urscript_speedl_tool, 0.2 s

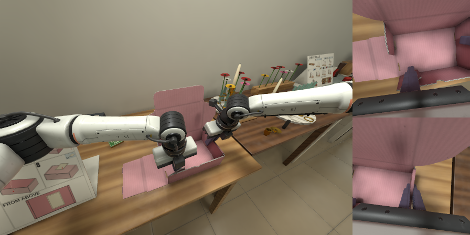R 157 440 369, -10 95 28, 94 0 34, 8. L 4 449 237, 5 99 11, 94 -8 34, 0. Camera 485, 0 62 79, 100 0 0

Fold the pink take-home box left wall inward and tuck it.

speedl(in_tool([0.000, 0.000, 0.000, 0.00, 0.00, 0.00]), a=5) # right
rq_move(245) # right
speedl(in_tool([0.064, -0.022, -0.235, 0.00, 0.25, 0.02]), a=5) # left
rq_move(255) # left
